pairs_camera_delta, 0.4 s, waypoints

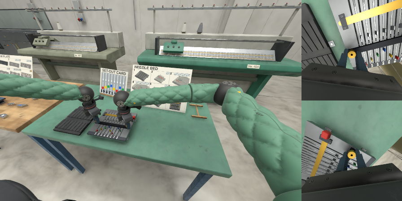R -147 158 662, 0 80 60, 54 51 -67, 24. L -359 132 695, -1 80 60, 76 39 -51, 24. Base. Head 12 37. Camera 591, 0 -80 -60

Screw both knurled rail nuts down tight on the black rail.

R: position x=+0 y=-1 z=+0 rotation rx=-0.1 ry=+0.2 rz=+0.1 grip=+15 | L: position x=+0 y=+0 z=+0 rotation rx=-0.1 ry=+0.0 rz=-0.1 grip=+10 | base forward=+0 left=+0 turn_left=+0.0
